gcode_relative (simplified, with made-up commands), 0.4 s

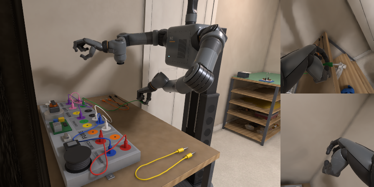R 683 -100 346, 72 -25 -65, 61 -23 76, 9, tips 18 28 108, 26 65 108, 6 44 75, -13 40 67. L 304 -85 31, 19 -3 -98, -35 93 -10, 0, tips 16 -34 107, 25 -56 109, 6 -45 64, -14 -42 56. Base. Camera 762 864 408, -40 -87 -28, -91 41 4

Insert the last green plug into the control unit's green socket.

T2 G91 G1 X5.0 Y2.0 Z6.0 A-0.2 B-0.5 C0.3 S0.2
